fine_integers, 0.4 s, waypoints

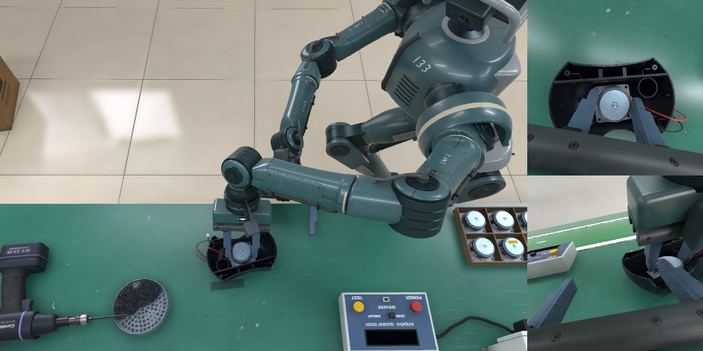R 431 385 54, 7 99 -12, 100 -7 5, 110. L 520 431 39, 3 44 -90, 100 -2 3, 44. Camera 487 722 837, -2 -51 -86, -100 1 1
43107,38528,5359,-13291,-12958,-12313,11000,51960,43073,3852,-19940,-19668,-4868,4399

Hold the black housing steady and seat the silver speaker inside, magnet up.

43133,38538,5284,-13330,-12937,-12262,11000,51972,43086,3848,-19945,-19678,-4862,5958
